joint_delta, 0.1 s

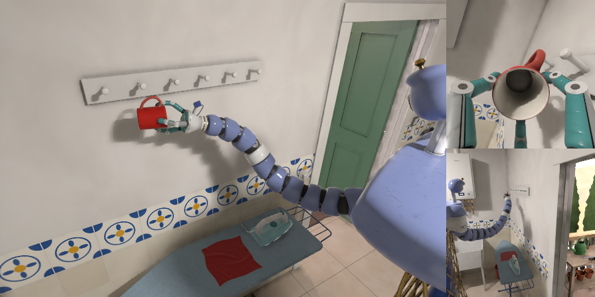R joints -45 26 5 16 68 -16 59, 687 563 1711, 10 95 30, 99 -7 -11, 72, tips 0 -44 146, 38 22 146, -38 22 146. Torso joints 747. Camera -167 769 2049, 77 -42 -48, -48 -88 0

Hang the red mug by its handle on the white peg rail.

R504505496494503502490485t500535488i459473479m541475479
